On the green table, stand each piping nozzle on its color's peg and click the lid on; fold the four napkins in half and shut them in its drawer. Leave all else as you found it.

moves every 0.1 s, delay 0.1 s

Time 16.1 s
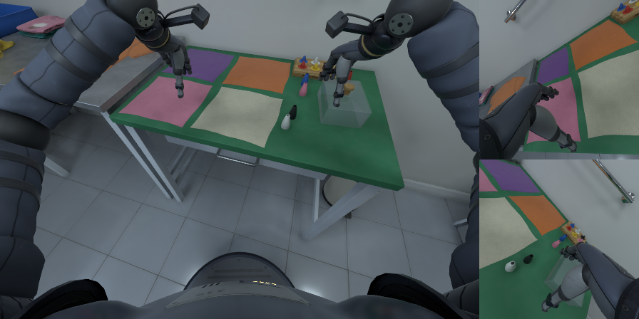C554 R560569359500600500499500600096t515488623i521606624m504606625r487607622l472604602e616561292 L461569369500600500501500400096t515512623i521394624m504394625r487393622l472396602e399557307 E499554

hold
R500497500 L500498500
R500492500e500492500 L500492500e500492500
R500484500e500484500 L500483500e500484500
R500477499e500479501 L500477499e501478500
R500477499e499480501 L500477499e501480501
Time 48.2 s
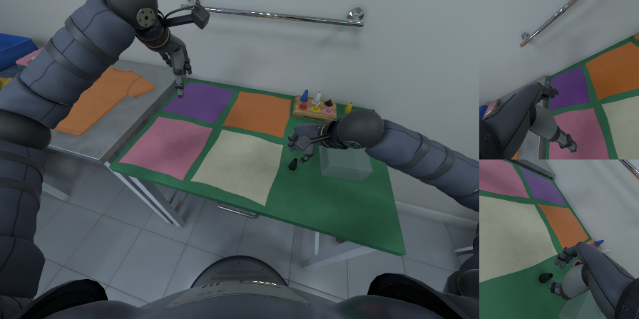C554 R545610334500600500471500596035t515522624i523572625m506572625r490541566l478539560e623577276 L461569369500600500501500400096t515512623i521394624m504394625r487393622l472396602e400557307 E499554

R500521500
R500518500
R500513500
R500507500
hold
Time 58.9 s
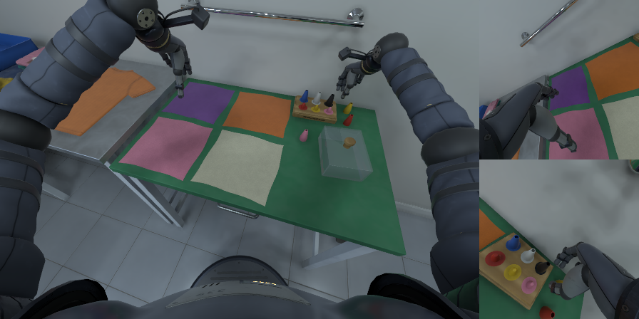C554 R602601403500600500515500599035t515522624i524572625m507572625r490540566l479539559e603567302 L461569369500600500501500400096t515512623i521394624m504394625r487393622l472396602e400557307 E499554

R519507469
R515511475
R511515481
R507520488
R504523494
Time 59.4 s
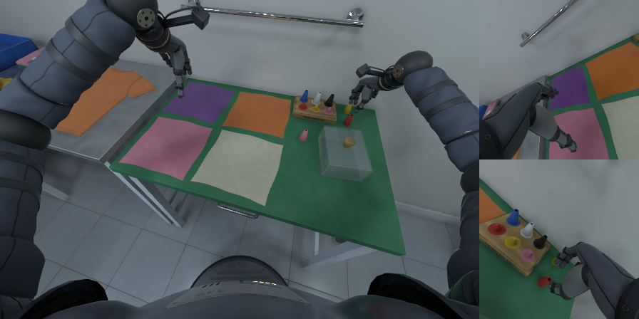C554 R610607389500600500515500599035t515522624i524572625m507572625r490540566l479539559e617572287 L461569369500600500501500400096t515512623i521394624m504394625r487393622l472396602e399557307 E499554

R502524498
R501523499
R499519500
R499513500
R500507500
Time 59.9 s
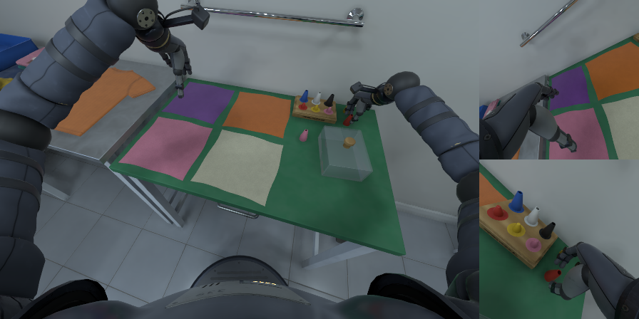C554 R611619388500600500515500599035t515522624i524572625m507572625r490540566l479539559e618576285 L461569369500600500501500400096t515512623i521394624m504394625r487393622l472396602e399557307 E499554

hold
hold
Rt500504500i500496500m500496500
Rt500505500i500495500m500495500
Rt500505500i500495500m500495500
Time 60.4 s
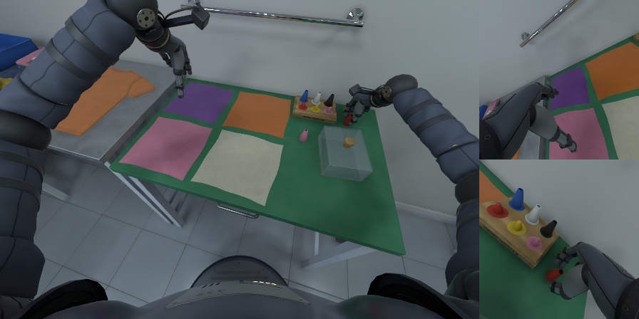C554 R611620388500600500515500599029t515525624i524569625m507569625r490540566l479539559e618577285 L461569369500600500501500400096t515512623i521394624m504394625r487393622l472396602e399557307 E499554

Rt500504500i500495500m500495500
Rt500504500i500495500m500495500
Rt500504500i500495500m500495500
Rt500504500i500495500m500495500
Rt500504500i500495500m500495500
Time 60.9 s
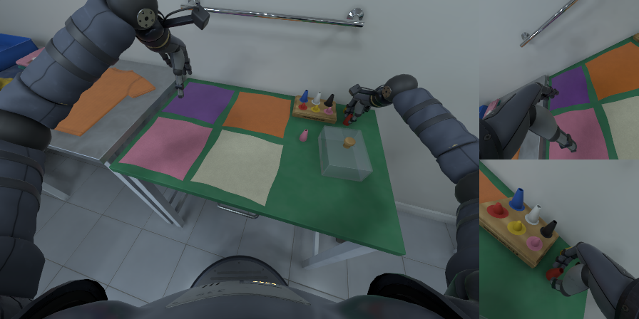C554 R611620388500600500515500599018t515530624i524563625m507562625r490540566l479539559e618577285 L461569369500600500501500400096t515512623i521394624m504394625r487393622l472396602e399557307 E499554

Rt500499500i499500500m500495500
Rt500504499i499498499m499499499
Rt501510497i499497498m499498498r500501498l500500498
Rt501512497i499495499m499498498r500500497
Rm500496498l501500497
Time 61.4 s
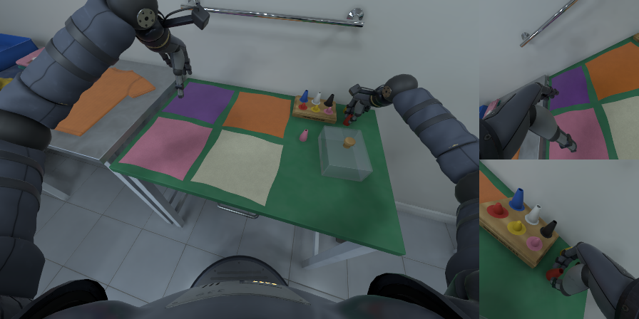C554 R611620388500600500515500599015t515531624i524561625m506560625r490540564l479539558e617577285 L461569369500600500501500400096t515512623i521394624m504394625r487393622l472396602e399557307 E499554

Rr500500497
Ri499494498m500495498r500500497l501501498
R500501500r500500497l500500498
hold
Rt501511497r500500497l500500498
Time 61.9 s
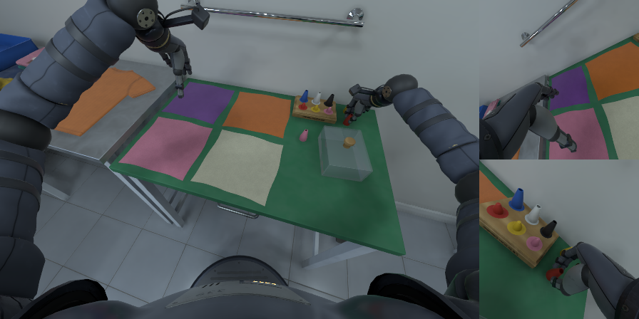C554 R611620388500600500515500599014t515531624i524561625m506560625r490540560l479539554e618577285 L461569369500600500501500400096t515512623i521394624m504394625r487393622l472396602e399557307 E499554

Rl500501498
R500500500r500501498l500501498
R500497500i499494498r500501498l500501498
R500492500
R500485500
R499480500r499502499l500501499
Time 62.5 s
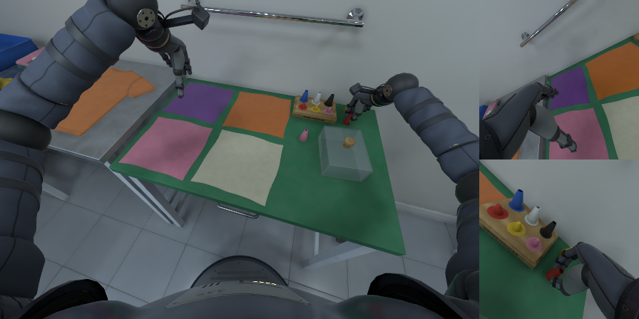C554 R611618388500600500515500599014t515531624i524561625m506560625r491541557l479541551e618576285 L461569369500600500501500400096t515512623i521394624m504394625r487393622l472396602e399557307 E499554

R499475500e503488502
R498471501
R490469504
R479471509
R468481513
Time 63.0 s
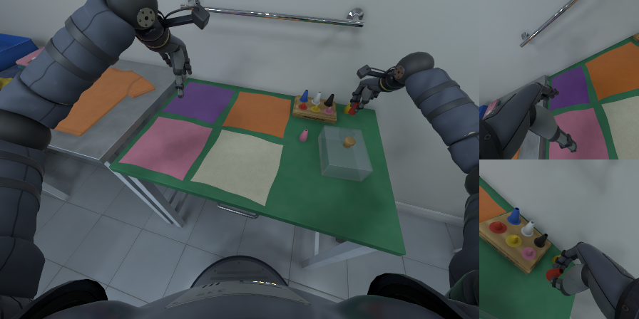C554 R609605389500600500515500599014t515531624i524561625m506560625r490542556l478542551e618571287 L461569369500600500501500400096t515512623i521394624m504394625r487393622l472396602e399557307 E499554

R461492516
R459498518 L500500500
R459500518
R460501516
R463500515
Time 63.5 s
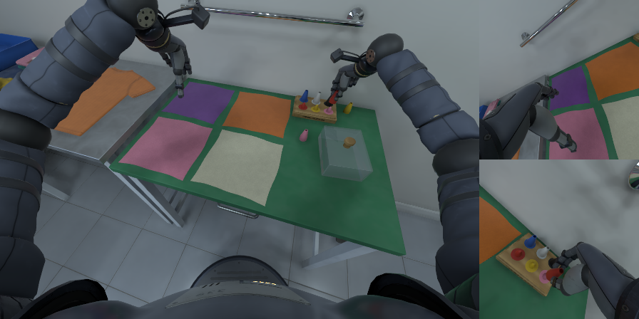C554 R589600398500600500515500599014t515531624i524561625m506560625r490542556l478542551e607570299 L461569369500600500501500400096t515512623i521394624m504394625r487393622l472396602e400557307 E499554

R468500513
R472500512
R477501510
R481504507e487497509
R487508505
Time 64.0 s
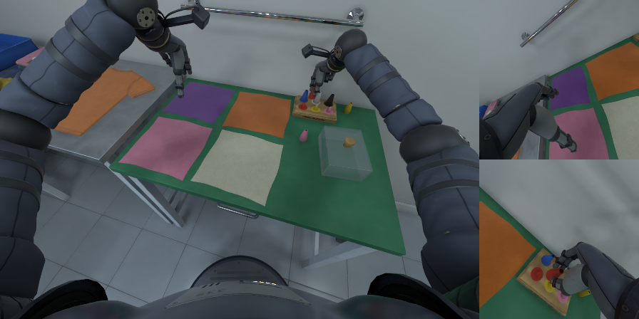C554 R572600405500600500515500599014t515531624i524561625m506560625r490542556l478542551e595570307 L461569369500600500501500400096t515512623i521394624m504394625r487393622l472396602e400557307 E499554

R493512503
R497512501
R499509500
hold
Rt500511497r500501500
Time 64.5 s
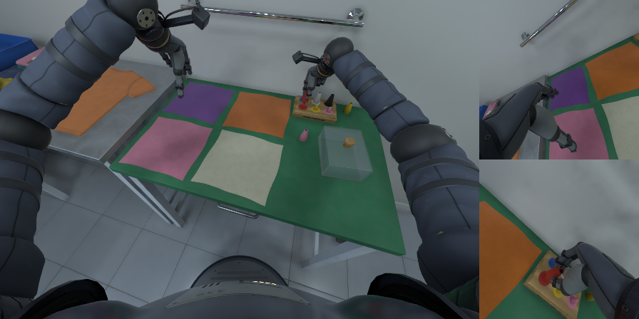C554 R568606407500600500515500599014t515531624i524561625m506560625r490542556l478542551e592571308 L461569369500600500501500400096t515512623i521394624m504394625r487393622l472396602e399557307 E499554

hold
hold
R500501500
R500503500
R500504500
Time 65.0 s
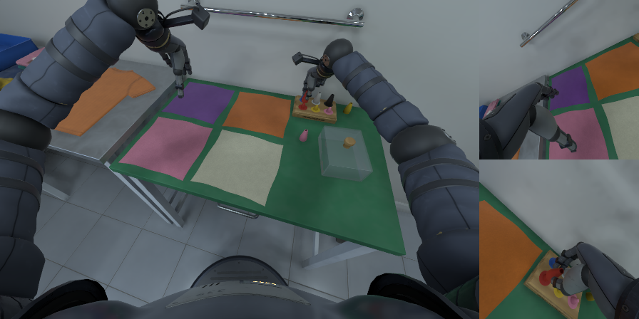C554 R568606407500600500515500599014t514532624i523561625m506560625r490543556l478542551e592572308 L461569369500600500501500400096t515512623i521394624m504394625r487393622l472396602e400557307 E499554

R501505500
R501505500
R501505500
R500505500
R499505499
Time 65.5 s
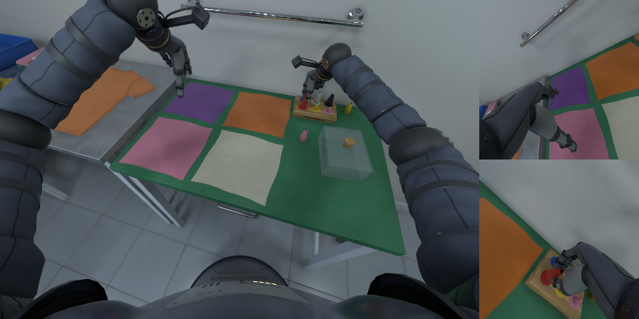C554 R568609407500600500515500599014t514532624i523561625m506560625r490543556l478542551e592572308 L461569369500600500501500400096t515512623i521394624m504394625r487393622l472396602e400557307 E499554

R500505499
R501505500
R500505500
R499504500
R500504500
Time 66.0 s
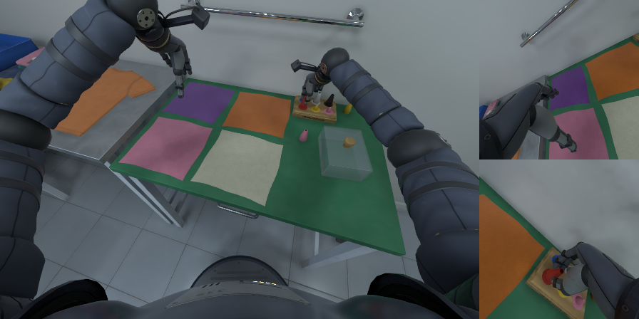C554 R568611407500600500515500599014t514532624i523561625m506560625r490543556l478542551e592574307 L461569369500600500501500400096t515512623i521394624m504394625r487393622l472396602e399557307 E499554

R500504500
R500503500
Rt502511497
hold
hold
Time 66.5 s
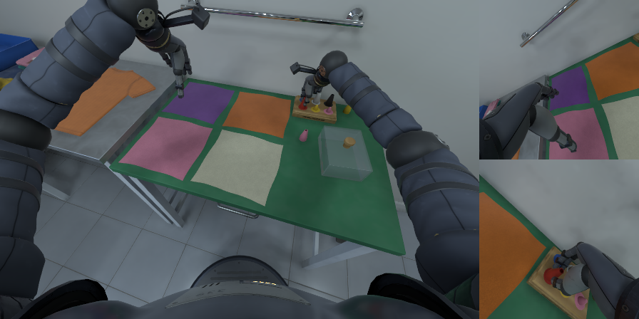C554 R568613407500600500515500599014t514531624i523560625m506560625r490543556l478542551e592575307 L461569369500600500501500400096t515512623i521394624m504394625r487393622l472396602e400557307 E499554

Rt501506499i499497499m500498499
Rt499500500i500499500m500500501
Rt500499500i500502500m500502500
Rt500498500i500503500m500503500
Rt500497500i500504500m500504500
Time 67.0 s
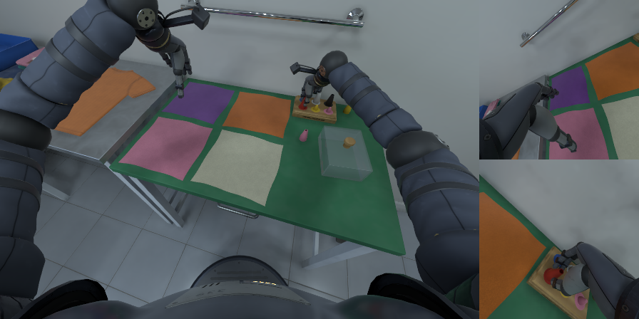C554 R568613407500600500515500599017t514529625i524562625m506561625r490543556l478542551e592575307 L461569369500600500501500400096t515512623i521394624m504394625r487393622l472396602e400557307 E499554

Rt500495500i500505500m500506500r500499502l500499501
Rt501496500i500504500r500500504l501498505
Rt501499500r500499504l500499504
Rr500497504l501498504
Rr500498504l500499504
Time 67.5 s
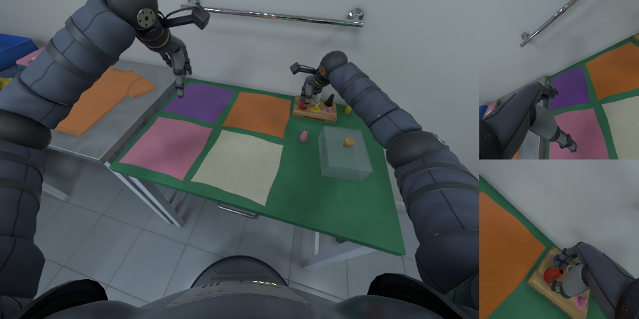C554 R568613407500600500515500599027t514525625i523567625m506568625r490542561l478540555e592575307 L461569369500600500501500400096t515512623i521394624m504394625r487393622l472396602e400557307 E499554

Rr500499504l501499504
Rr500501503
Rr500500502
Rr500500502l500500501
hold
R500498500
R500494500
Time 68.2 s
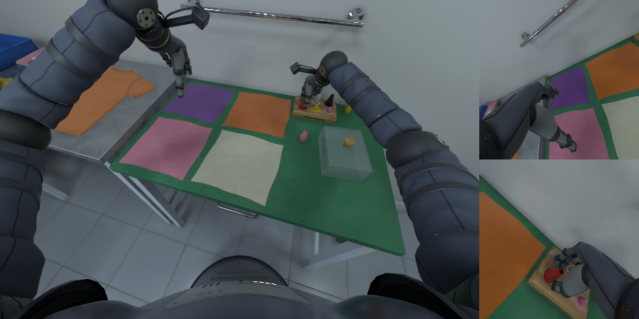C554 R568613407500600500515500599027t515526625i523567625m506568625r490541566l479539559e592575307 L461569369500600500501500400096t515512623i521394624m504394625r487393622l472396602e400557307 E499554

R500488500
R500482500
R503477500
R508473499
R518476499500501500500t500499500i500501500m500501500
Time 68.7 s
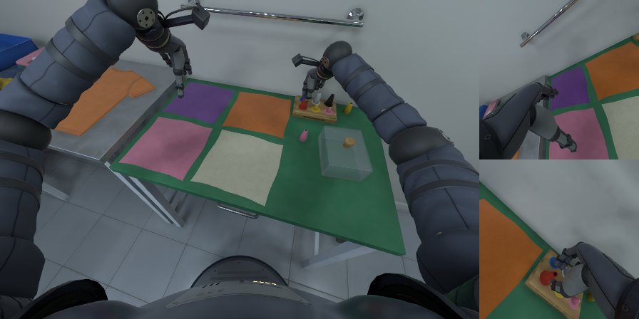C554 R569604407500600500515500599027t515526625i523567625m506568625r490541566l479539560e593570308 L461569369500600500501500400096t515512623i521394624m504394625r487393622l472396602e400557307 E499554

R531486499500503500500
R541495500500505500500
R545500500500505500500e515493493
R545502499500504500500
R544502498500503500500
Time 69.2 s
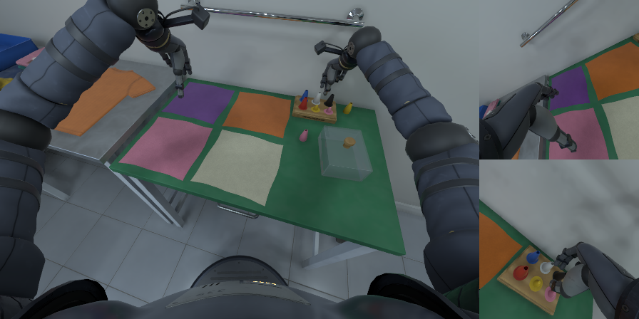C554 R586599406500600500521500598029t514525625i523568625m506569625r490541566l479539560e598567306 L461569369500600500501500400096t515512623i521394624m504394625r487393622l472396602e399557307 E499554

R542502499500504500500
R540502499500504500500
R534502499500503500500
R528504500500503499500
R522508500501503499500
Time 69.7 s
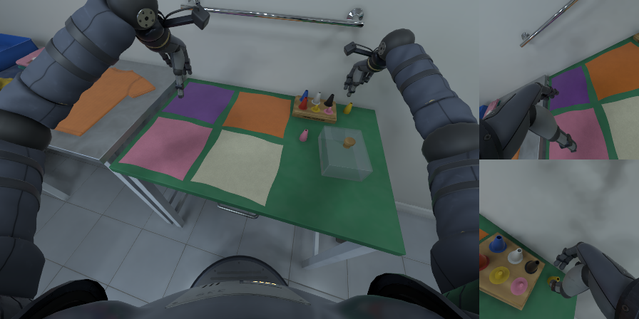C554 R610600406499600500528501596029t514525625i523568625m506569625r490541566l479539560e603565303 L461569369500600500501500400096t515512623i521394624m504394625r487393622l472396602e399557307 E499554

R516513500
R512517501
R508519501
R504520501
R501521501500500500500
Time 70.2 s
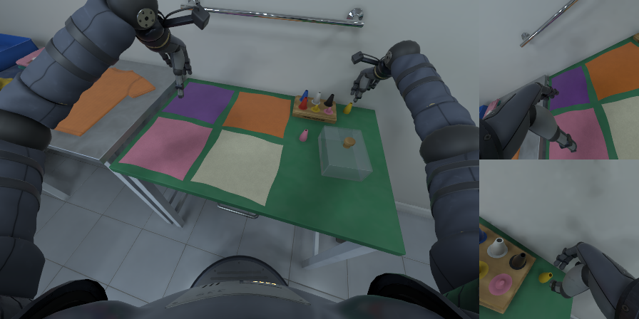C554 R617609406500600500530500595029t514525625i523568625m506569625r490541566l479539560e602568303 L461569369500600500501500400096t515512623i521394624m504394625r487393622l472396602e399557307 E499554

R500520501
R500520501
R501517501
R500511501
R500506500
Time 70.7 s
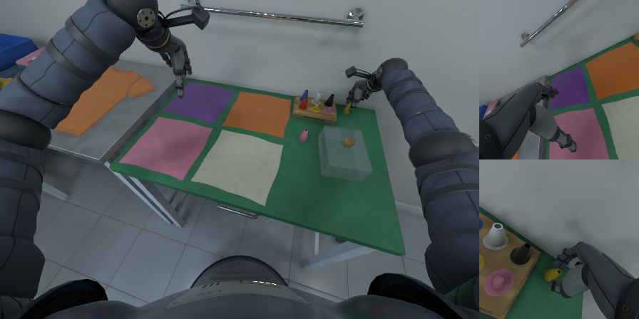C554 R617619406500600500530500595029t514525625i523568625m506569625r490541566l479539560e600571304 L461569369500600500501500400096t515512623i521394624m504394625r487393622l472396602e399557307 E499554

R500503500
hold
hold
Rt501506500i500495500m500495500
hold
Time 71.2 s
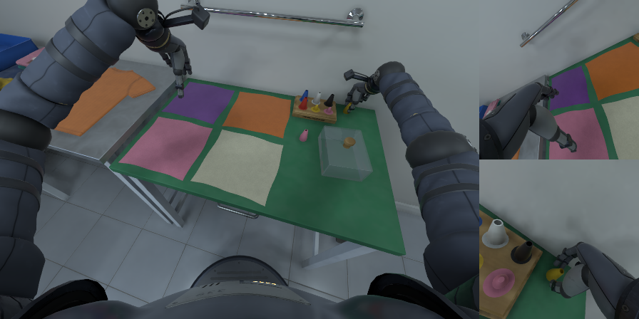C554 R617620407500600500530500595029t514525625i523568625m506569625r490541566l479539560e599571304 L461569369500600500501500400096t515512623i521394624m504394625r487393622l472396602e399557307 E499554

Rt500506500i500495500m500495500
Rt500505500i500495500m500495500
Rt500503500i500497500m500495500
Rt500500499i500500499m500494500
Rt501506498i500497499m500499499r500500499
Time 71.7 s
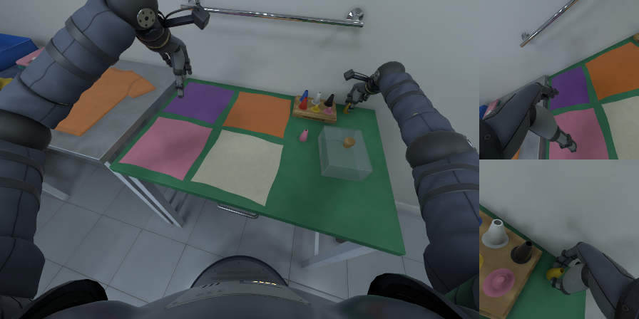C554 R617620407500600500530500595017t515530625i524562626m506561626r490541566l479539560e599571304 L461569369500600500501500400096t515512623i521394624m504394625r487393622l472396602e400557307 E499554

Rt501511497i499496499m500498498r500500498l500501498
Rr500500497l501500497
Ri499496499r500500497l501501497
Ri499495498m500496498r500500497l501501497
R500500500r500500497
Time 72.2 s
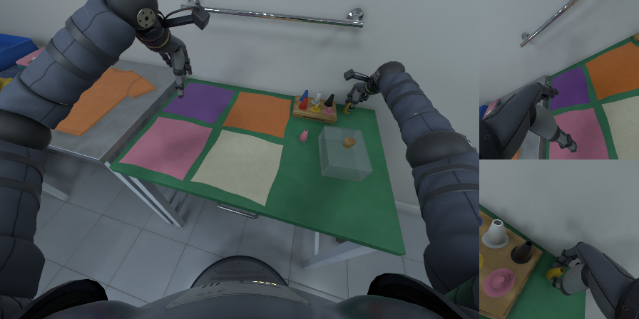C554 R617620407500600500530500595015t515532624i524562625m506562625r490541562l479540556e599571304 L461569369500600500501500400096t515512623i521394624m504394625r487393622l472396602e400557307 E499554

Rr500500497l500500498
Rr500500497l500500498
Rl500500498
Rr500501497l500501498
Rl500501498
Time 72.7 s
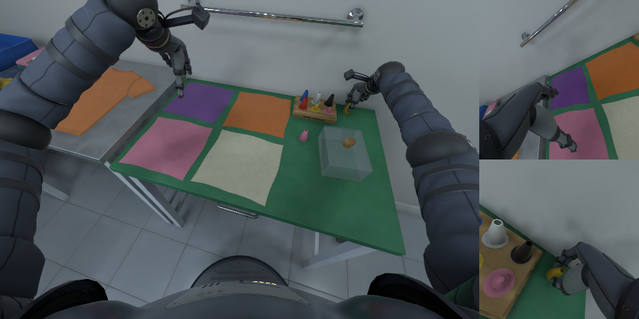C554 R617620407500600500530500595015t515532624i523562625m506562625r490541559l479540553e599571304 L461569369500600500501500400096t515512623i521394624m504394625r487393622l472396602e400557307 E499554

R500498500
R500494500r500501499l500501499
R500488500
R500483500
R500477500
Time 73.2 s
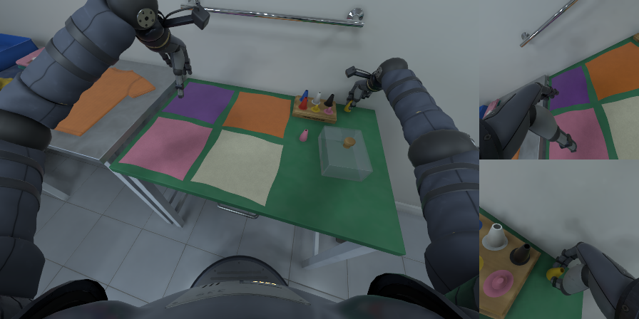C554 R617617407500600500530500595015t515532624i523562625m506562625r490542557l478542551e600570304 L461569369500600500501500400096t515512623i521394624m504394625r487393622l472396602e399557307 E499554

R500471500
R496467499
R490463498e506485500
R480469497499499500500e505488498
R467480496499496500500
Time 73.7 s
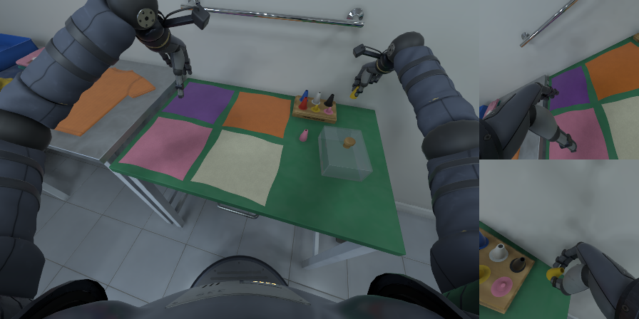C554 R614600406500600500530499595015t515532624i523562625m506562625r490542557l478542551e602564304 L461569369500600500501500400096t515512623i521394624m504394625r487393622l472396602e399557307 E499554

R459491495500494500500
R457498495500494500500t502511497i499494499m500495498r499501499
R459500495500495501500t502512497m500494498
R463500495500495501500i499493498
R469501496499496500500
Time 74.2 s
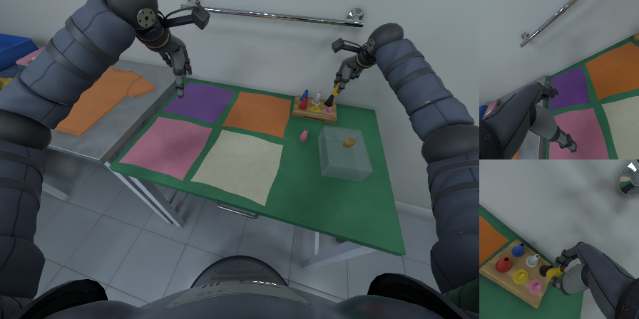C554 R591596404500600501520499598015t515532624i524562626m506562625r490543556l478542551e603567303 L461569369500600500501500400096t515512623i521394624m504394625r487393622l472396602e400557307 E499554

R474502497499496500500
R479505498
R485511498
R491515499500499500500
R496517499
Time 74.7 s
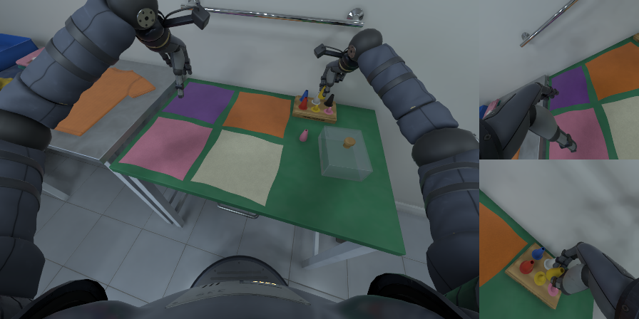C554 R581600403500600500516500599015t515532625i524562625m507561625r490543556l478542551e601569304 L461569369500600500501500400096t515512623i521394624m504394625r487393622l472396602e400557307 E499554

R499515500
R501511500
R500506500
R500502500
hold
